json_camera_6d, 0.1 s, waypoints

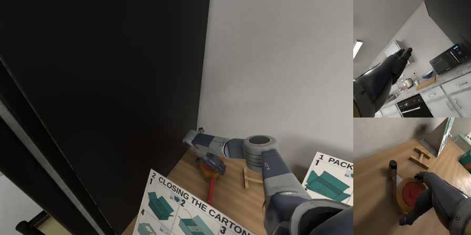R 181 262 822, 0 71 71, 94 24 -23, 96, tips 15 -23 117, 21 117 118, 4 118 119, -13 118 115, -28 114 95. L -630 285 205, -79 19 59, 45 83 33, 29, tips 55 -104 74, 27 -143 97, 5 -153 102, -18 -145 97, -40 -123 85. Base. Head -20 36. Camera 737, 0 -81 -58
{"right": {"position": [0.181, 0.262, 0.822], "rotation": [0.329, -0.667, 0.668, 0.944, 0.236, -0.229], "gripper": 0.096, "thumb": [0.015, -0.023, 0.117], "index": [0.021, 0.117, 0.118], "middle": [0.004, 0.118, 0.119], "ring": [-0.013, 0.118, 0.115], "little": [-0.028, 0.114, 0.095]}, "left": {"position": [-0.630, 0.285, 0.205], "rotation": [0.423, -0.528, 0.736, 0.453, 0.827, 0.334], "gripper": 0.029, "thumb": [0.055, -0.104, 0.074], "index": [0.027, -0.143, 0.097], "middle": [0.005, -0.153, 0.102], "ring": [-0.018, -0.145, 0.097], "little": [-0.040, -0.123, 0.085]}, "base": [0.000, 0.000, 0.000], "head": [-0.350, 0.621]}

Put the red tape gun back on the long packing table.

{"right": {"position": [0.182, 0.264, 0.822], "rotation": [0.273, -0.738, 0.618, 0.961, 0.235, -0.143], "gripper": 0.096, "thumb": [0.015, -0.024, 0.117], "index": [0.021, 0.117, 0.118], "middle": [0.004, 0.118, 0.119], "ring": [-0.012, 0.118, 0.115], "little": [-0.028, 0.115, 0.095]}, "left": {"position": [-0.630, 0.285, 0.205], "rotation": [0.427, -0.522, 0.738, 0.449, 0.831, 0.327], "gripper": 0.029, "thumb": [0.055, -0.104, 0.074], "index": [0.027, -0.144, 0.096], "middle": [0.005, -0.153, 0.102], "ring": [-0.018, -0.145, 0.097], "little": [-0.040, -0.123, 0.085]}, "base": [0.001, 0.000, 0.000], "head": [-0.332, 0.619]}
